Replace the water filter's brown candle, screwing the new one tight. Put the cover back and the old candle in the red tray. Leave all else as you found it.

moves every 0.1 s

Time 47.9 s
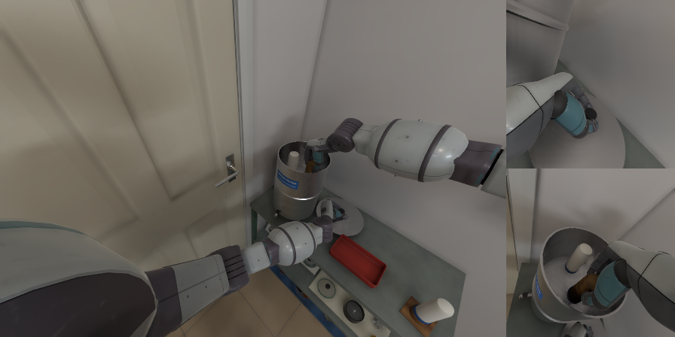C542 R566634406501600500481500598041t522527653i530589654m505588654e632552288 L615702395582554520523500403011t521464653i523420654m509444578e481645304

R501501500500470501500
R501501500499471501500
R501501500499470501500
R500501501499470501500e492528504
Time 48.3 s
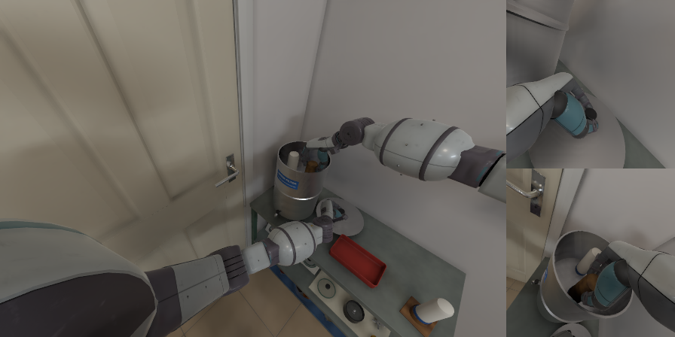C542 R566634406500600501439500579041t522527653i530588654m505588654e632556287 L615702395582554520524500403011t521464653i523420654m509444578e481645304

R500501501499469500500
R500500500499467500500
R500500501499463500500t501531491
R501500501499460500500
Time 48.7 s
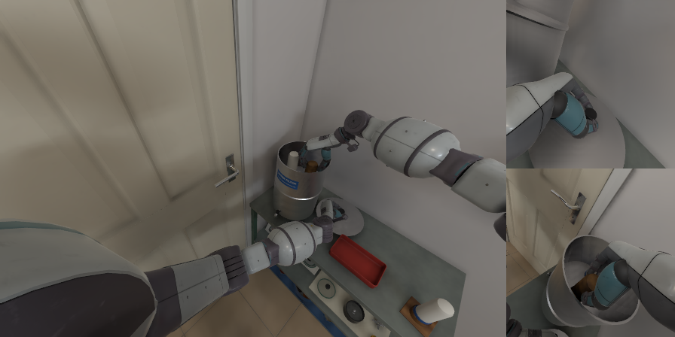C542 R566634406499600501409499542040t522527653i530588654m505588654e626566291 L615702395582554520524500403011t521464653i523420654m509444578e481645304

R501499501499456499500
R501498502499452498500
R501498502499451498500e434488544
R501497502499457498500
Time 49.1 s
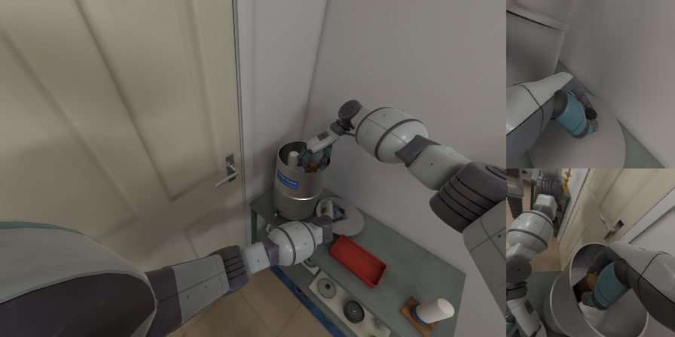C542 R567634406499600501402499479041t522527653i530589655m505588655e606568305 L615702395582554520524500403011t521464653i523420654m509444578e481645303

R500496502499468498500
R500496501499483498500
hold
hold
